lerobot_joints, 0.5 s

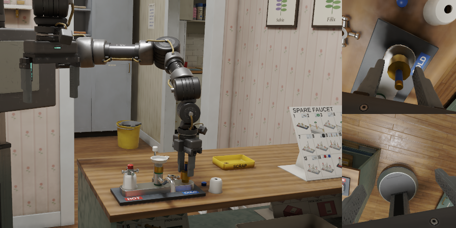R joints 129 6 -128 71 -75 47 147, 600 -156 397, 0 0 -100, 0 -100 0, 110. L joints 97 45 -123 86 -62 7 -154, 547 414 76, 0 0 -100, 96 -27 0, 46. Torso joints 766. Base. Camera 1433 -717 550, -64 75 -19, 76 65 4
{"right_j1.pos": 129.5, "right_j2.pos": 6.5, "right_j3.pos": -127.6, "right_j4.pos": 70.6, "right_j5.pos": -74.6, "right_j6.pos": 47.2, "right_j7.pos": 147.3, "right_grip.pos": 100, "left_j1.pos": 96.6, "left_j2.pos": 44.7, "left_j3.pos": -123.3, "left_j4.pos": 85.6, "left_j5.pos": -61.8, "left_j6.pos": 6.5, "left_j7.pos": -154.2, "left_grip.pos": 42, "t1.pos": 766.1, "forward.pos": 0.0, "left.pos": 0.0, "turn_left.pos": 0.0}

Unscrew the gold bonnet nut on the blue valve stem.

{"right_j1.pos": 129.5, "right_j2.pos": 6.5, "right_j3.pos": -127.6, "right_j4.pos": 70.6, "right_j5.pos": -74.6, "right_j6.pos": 47.2, "right_j7.pos": 147.3, "right_grip.pos": 100, "left_j1.pos": 95.7, "left_j2.pos": 44.7, "left_j3.pos": -123.2, "left_j4.pos": 85.3, "left_j5.pos": -61.0, "left_j6.pos": 6.0, "left_j7.pos": -154.2, "left_grip.pos": 42, "t1.pos": 766.1, "forward.pos": 0.0, "left.pos": 0.0, "turn_left.pos": 0.0}
